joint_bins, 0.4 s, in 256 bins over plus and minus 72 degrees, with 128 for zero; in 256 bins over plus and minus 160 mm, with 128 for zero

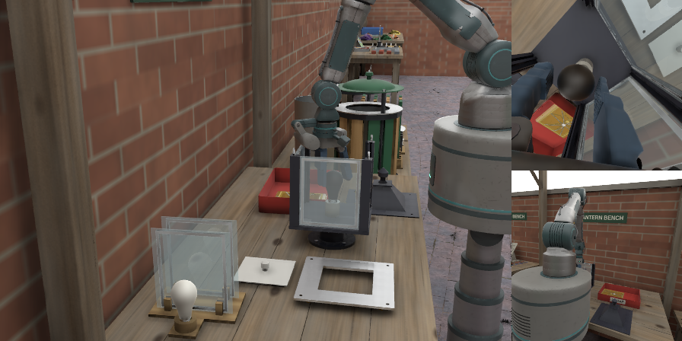R joints -25 43 119 1 18 71, 450 194 187, 0 0 -100, 74 68 0, 66. Torso joints 327. Base. Camera 89 1696 684, 34 -90 -29, -94 -35 -1

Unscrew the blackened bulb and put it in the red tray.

134 128 130 128 127 212 187 128 128 128 128
